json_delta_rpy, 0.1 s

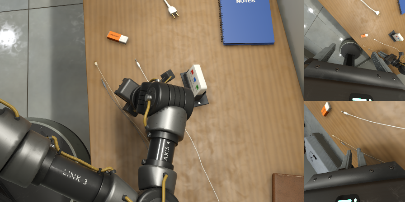R 398 -254 59, 1 56 -83, 31 -79 -53, 17. L 526 37 363, 0 0 -100, 0 -100 0, 110. Camera 143 -697 1130, 25 33 -91, 75 -66 -3

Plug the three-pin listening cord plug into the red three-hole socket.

{"right": {"position": {"x": 1.2, "y": 21.8, "z": 0.4}, "rotation": {"roll": -0.9, "pitch": -1.8, "yaw": 3.7}}}
